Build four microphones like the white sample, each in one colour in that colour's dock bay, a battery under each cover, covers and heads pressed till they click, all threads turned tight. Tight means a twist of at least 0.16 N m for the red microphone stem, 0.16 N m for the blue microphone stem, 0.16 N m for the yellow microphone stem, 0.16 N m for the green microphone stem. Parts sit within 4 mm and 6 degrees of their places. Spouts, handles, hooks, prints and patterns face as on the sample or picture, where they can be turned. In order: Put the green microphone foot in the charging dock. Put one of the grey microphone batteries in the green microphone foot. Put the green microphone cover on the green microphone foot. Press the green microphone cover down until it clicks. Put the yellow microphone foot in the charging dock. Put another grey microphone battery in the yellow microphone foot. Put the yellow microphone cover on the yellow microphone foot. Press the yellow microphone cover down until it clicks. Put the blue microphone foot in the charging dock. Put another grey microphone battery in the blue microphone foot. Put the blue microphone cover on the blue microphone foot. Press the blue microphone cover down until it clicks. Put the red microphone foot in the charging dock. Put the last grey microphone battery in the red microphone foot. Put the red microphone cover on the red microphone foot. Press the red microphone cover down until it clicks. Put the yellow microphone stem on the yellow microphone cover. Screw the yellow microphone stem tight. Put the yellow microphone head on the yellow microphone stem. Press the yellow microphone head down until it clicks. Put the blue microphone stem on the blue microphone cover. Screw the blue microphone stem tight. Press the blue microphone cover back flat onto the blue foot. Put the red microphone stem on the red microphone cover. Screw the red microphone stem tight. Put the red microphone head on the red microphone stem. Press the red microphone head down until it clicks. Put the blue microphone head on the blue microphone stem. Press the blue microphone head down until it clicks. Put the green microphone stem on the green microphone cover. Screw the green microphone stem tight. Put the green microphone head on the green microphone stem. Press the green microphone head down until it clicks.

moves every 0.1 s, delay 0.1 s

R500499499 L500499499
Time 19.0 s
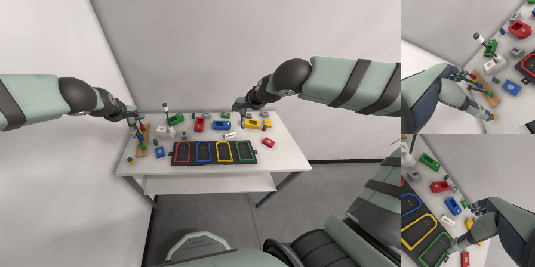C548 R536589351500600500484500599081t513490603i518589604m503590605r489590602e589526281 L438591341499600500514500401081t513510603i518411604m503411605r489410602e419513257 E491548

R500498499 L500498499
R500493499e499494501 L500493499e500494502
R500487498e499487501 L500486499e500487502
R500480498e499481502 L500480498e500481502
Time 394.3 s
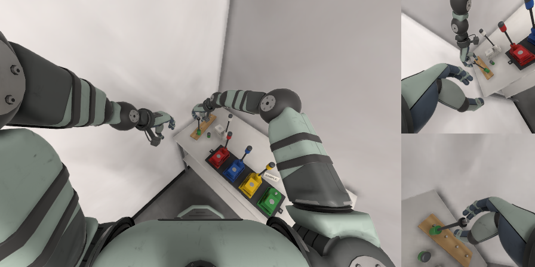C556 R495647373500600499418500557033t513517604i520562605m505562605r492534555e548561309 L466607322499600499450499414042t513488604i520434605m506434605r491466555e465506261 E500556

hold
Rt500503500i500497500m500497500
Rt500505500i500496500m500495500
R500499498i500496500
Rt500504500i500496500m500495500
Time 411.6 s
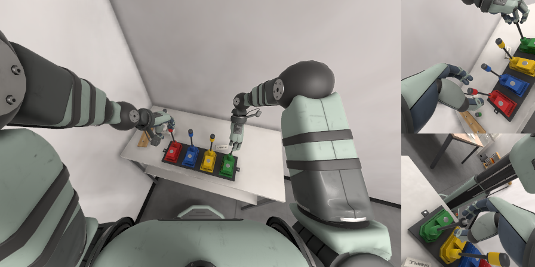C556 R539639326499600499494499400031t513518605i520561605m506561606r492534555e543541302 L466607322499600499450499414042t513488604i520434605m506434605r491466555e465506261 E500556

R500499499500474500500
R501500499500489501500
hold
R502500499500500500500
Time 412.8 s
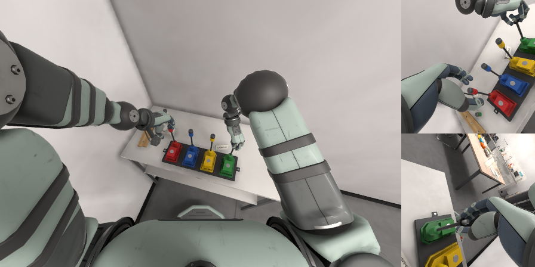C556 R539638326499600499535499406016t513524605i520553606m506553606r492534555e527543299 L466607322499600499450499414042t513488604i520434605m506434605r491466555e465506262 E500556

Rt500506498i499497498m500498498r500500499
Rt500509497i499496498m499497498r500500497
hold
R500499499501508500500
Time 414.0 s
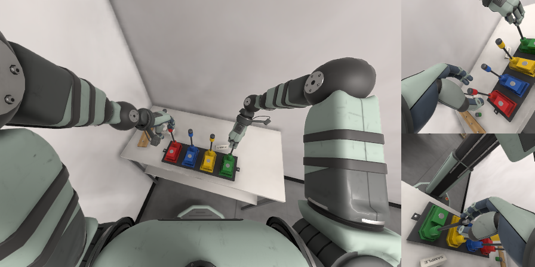C556 R539639326500600499434500425013t512526604i521552605m505552605r492535549e564539300 L466607322499600499450499414042t513488604i520434605m506434605r491466555e464506261 E500556

R500500500500559500500
R500500500501558500500
R500499499501558500500e528490479
R500499499500558500500
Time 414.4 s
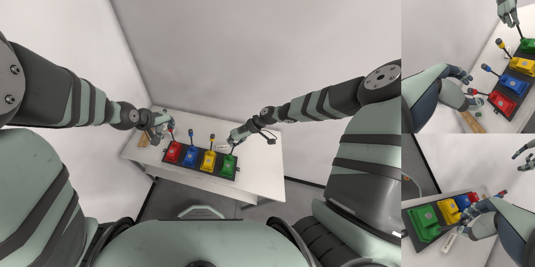C556 R539639326500600499400500499013t512526604i521552605m505552605r492535549e580534292 L466607322499600499450499414042t513488604i520434605m506434605r491466555e464506262 E500556

R500500500500558500500
R500500500500555499500
R500499500500549499500t503507499i498495499r500501499
R499500500501545499500e471491508
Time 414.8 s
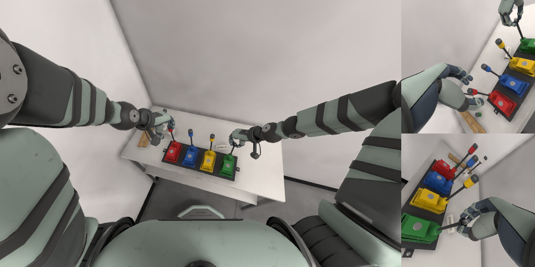C556 R539639326500600498431501572013t512526604i521552605m505552605r492535549e584530287 L466607322499600499450499414042t513488604i520434605m506434605r491466555e464506262 E500556

R499500500501542500500
R500500499500540500500
R500500499500538500500e436493510
R500500499500540500500t502507498e446503511
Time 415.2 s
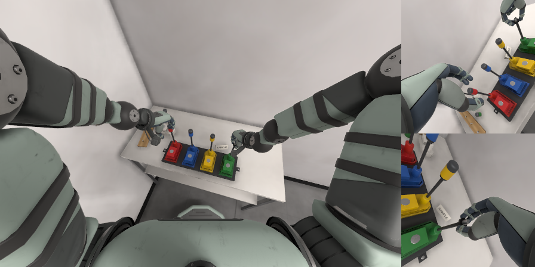C556 R539639326500600498484502599013t513526605i520552606m505551605r492536548e568525290 L466607322499600499450499414042t513488604i520434605m506434605r491466555e464506262 E500556

R500500499501543500500e459511512
R501500499501546500500
R501500499500551500500e458512506
R501499499500556499500m501497499
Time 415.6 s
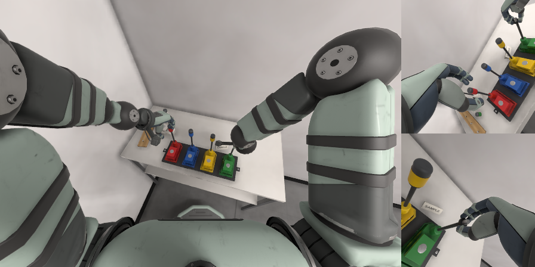C556 R539639326499600499542501591013t513526605i520552606m505551605r492536548e548527294 L466607322499600499450499414042t513488604i520434605m506434605r491466555e465506262 E500556

R500500499500559499500
R500500499501559500500t502505499i500497499m501499500
R501500499500559500500m500499499r500499501
R501500499500559500500t502506499i499496499m500498499
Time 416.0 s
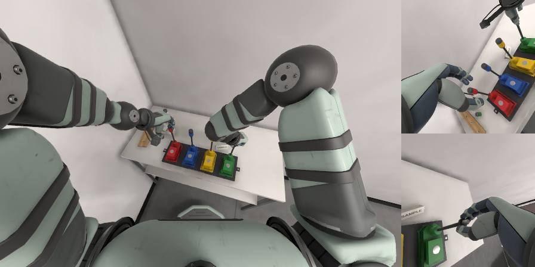C556 R540639326500600499595500533014t512525605i520551606m506551605r492536548e537533297 L467607322499600499450499414042t513488604i520434605m506434605r491466555e465506262 E500556

R501500499500559500500t502507498
R500500499500558500500t502508498m500497499e505525513
R500500499500558500500t503508498r500501499e508521511
R500500499500558500500i499495498e515517509
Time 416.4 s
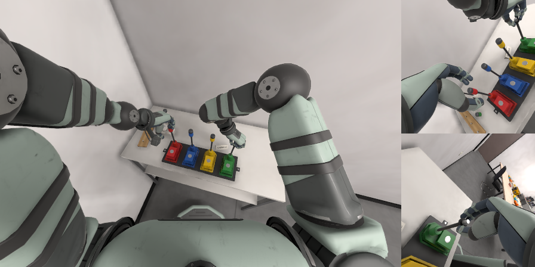C556 R539639326500600500587500451013t512526604i520552606m506552605r492535549e537543302 L466607322499600499450499414042t513488604i520434605m506434605r491466555e465506262 E500556

R501500499500558500500t503507498
R501500499500558501500e542516510
R501500499500559501500
R501500499500556500500
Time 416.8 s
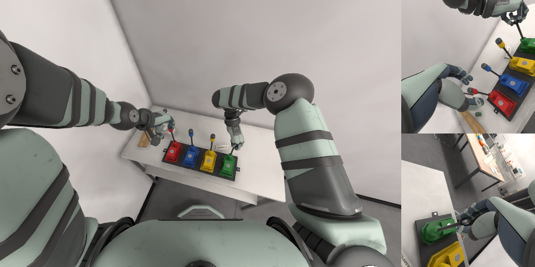C556 R539639326500600500523500403013t513526604i520552605m506552605r492536548e549550306 L466607322499600499450499414042t513488604i520434605m506434605r491466555e465506262 E500556

R502500498500547500500
R501499498500535500500
R500499499500519500500
hold
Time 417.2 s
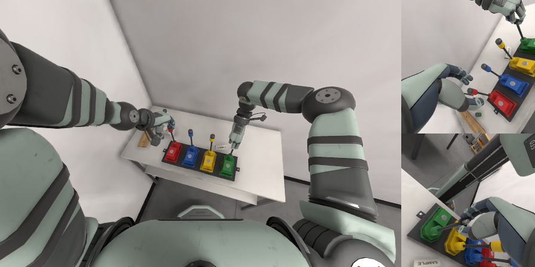C556 R539639326500600500457500410013t513526604i520552605m506552605r492536548e574557305 L466607322499600499450499414042t513488604i520434605m506434605r491466555e464506262 E500556

hold
hold
hold
hold
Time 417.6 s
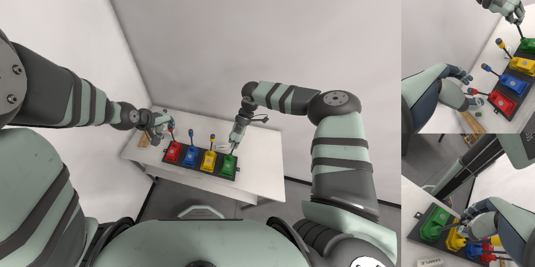C556 R539639326500600500452500412013t513526604i520552605m506552605r492536548e577558304 L466607322499600499450499414042t513488604i520434605m506434605r491466555e465506262 E500556

R500499498500496500500t501503499i500498499m500498499
R500500498500490500500t500499500i500501500m500501500
R499500499500481499500
R499500499500471499500t500499500
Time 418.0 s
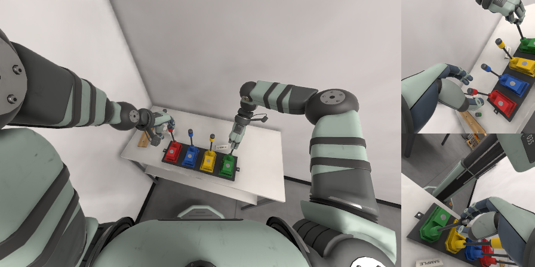C556 R539639326500600500458499409014t513525604i520553605m506552605r492536548e574557305 L466607322499600499450499414042t513488604i520434605m506434605r491466555e464506262 E500556

R498501498501459500500t500499500i500501500m500501500
R498500498501449500500t500498500i500502500m500502500
R499500498500443500500t500495500i500506500m500507500r500500501
R500500498500442500500t500495500i500506500m500508500r500499504
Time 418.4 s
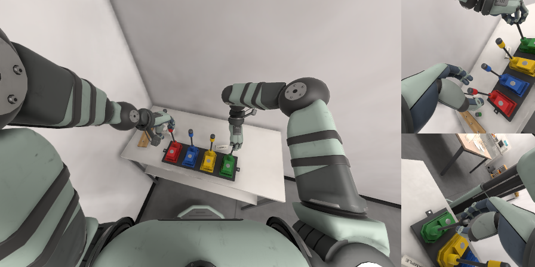C556 R539640326500600500511500401018t513524604i520554606m506554605r492536548e553551306 L466607322499600499450499414042t513488604i520434605m506434605r491466555e465506261 E500556

R501501498500442500500t500496500m500505500e458480485
R501501498500442500500r500499504
R501500498500443500500r500499504
R500500498500443500500e487480486
